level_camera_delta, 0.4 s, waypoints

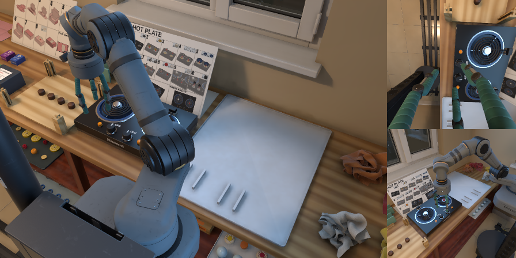R -325 759 887, -1 100 0, -26 0 96, 70. Base. Camera 982, 0 70 71, 100 -1 0

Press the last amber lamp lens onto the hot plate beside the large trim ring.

R501496498500501500500 B500500500
